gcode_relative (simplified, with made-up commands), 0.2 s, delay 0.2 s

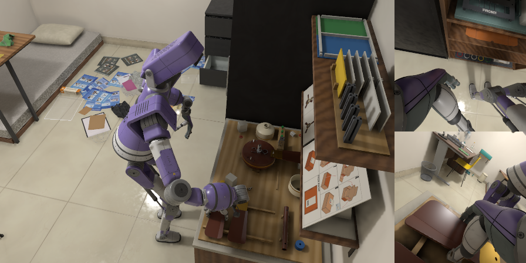R 314 -395 817, 6 -2 -100, -97 25 -6, 69, tips 16 4 125, 21 88 126, 4 87 125, -13 86 122. L 123 312 681, -59 -53 -61, -65 -12 75, 96, tips 15 12 123, 21 -106 124, 4 -106 125, -13 -107 122. Base. Camera 219 -1171 2181, 0 71 -71, 100 -2 -1

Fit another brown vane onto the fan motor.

T1 G91 G1 X0.0 Y0.0 Z6.7 A0.0 B0.0 C0.0 S53.2
